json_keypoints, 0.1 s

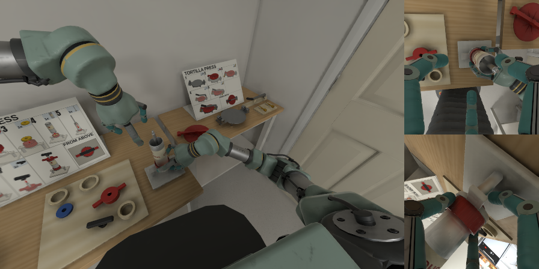R 500 -11 52, 32 72 -62, -92 7 -39, 61, tips 0 -35 146, 31 18 147, -37 25 148. L 494 53 269, 29 -7 -96, 64 -73 24, 77, tips 0 46 147, 40 -23 146, -40 -23 147. Base. Camera 104 -28 576, 68 -25 -69, -35 -94 0
{"right": {"points": [462.2, -97.6, 126.1, 537.8, -14.2, 67.9, 463.0, -8.3, 36.2], "thumb": [0.0, -35.2, 146.3], "index": [31.3, 17.8, 146.8], "middle": [-37.1, 25.5, 148.0]}, "left": {"points": [460.2, 61.3, 383.5, 525.6, 18.0, 280.6, 463.3, 88.3, 257.0], "thumb": [0.0, 46.5, 146.8], "index": [40.0, -23.3, 146.4], "middle": [-40.4, -23.2, 146.9]}, "base": [0.0, 0.0, 0.000]}

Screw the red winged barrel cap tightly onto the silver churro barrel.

{"right": {"points": [460.4, -99.1, 124.5, 529.2, -15.4, 63.2, 468.3, -10.6, 37.2], "thumb": [0.0, -17.5, 140.4], "index": [30.6, 18.4, 146.7], "middle": [-19.4, 11.4, 143.8]}, "left": {"points": [429.3, 111.8, 335.2, 521.3, 77.9, 250.6, 444.9, 119.4, 206.8], "thumb": [0.0, 46.4, 147.0], "index": [40.8, -23.7, 146.7], "middle": [-40.7, -23.2, 147.0]}, "base": [-0.1, 0.1, 0.000]}
